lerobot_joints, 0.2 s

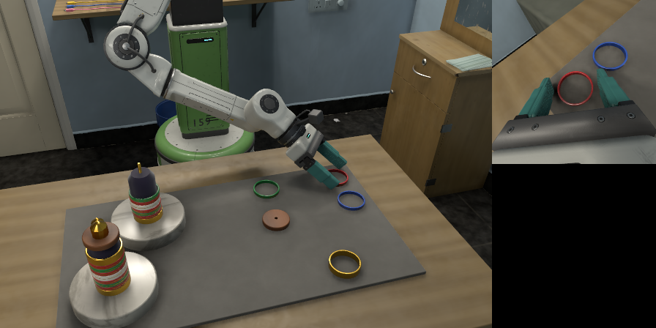R joints 64 47 -144 103 -24 -21 -118, 687 220 28, 45 67 -59, 83 -56 0, 73. Torso joints 538. Base. Camera 1478 -162 669, -79 17 -58, 21 98 -1
{"j1.pos": 64.0, "j2.pos": 46.6, "j3.pos": -143.6, "j4.pos": 102.8, "j5.pos": -23.7, "j6.pos": -21.0, "j7.pos": -117.6, "grip.pos": 78, "t1.pos": 538.0, "forward.pos": 0.0, "left.pos": 0.0, "turn_left.pos": 0.0}

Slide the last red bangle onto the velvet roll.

{"j1.pos": 63.9, "j2.pos": 46.6, "j3.pos": -143.6, "j4.pos": 102.9, "j5.pos": -23.7, "j6.pos": -21.0, "j7.pos": -117.6, "grip.pos": 58, "t1.pos": 538.0, "forward.pos": 0.0, "left.pos": 0.0, "turn_left.pos": 0.0}
